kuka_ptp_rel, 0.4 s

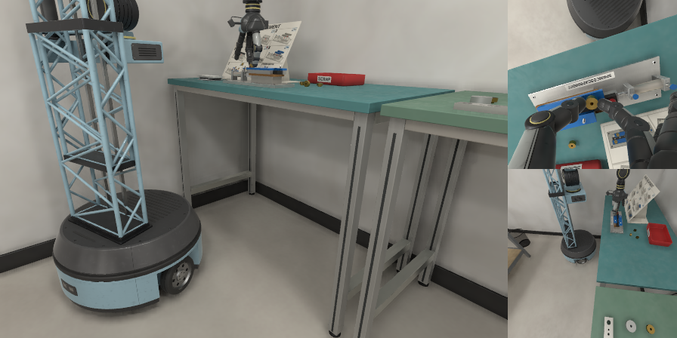R joints 86 26 41 124 -27 39 -78, 383 -408 947, 1 0 -100, 64 77 0, 19, tips 0 -24 176, 30 126 155, 0 19 179, -30 125 157. Torso joints 479. Base. Camera -735 -1065 951, 81 47 -35, 50 -86 1

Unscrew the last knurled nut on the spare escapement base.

PTP_REL {A1 2.66, A2 1.17, A3 3.43, A4 -0.02, A5 -2.67, A6 0.90, A7 -13.83}
GRIP(4.1)
SET_thumb({thumb_x 0.0, thumb_y 1.4, thumb_z -0.6})
SET_middle({middle_x 0.0, middle_y -7.8, middle_z -2.8})
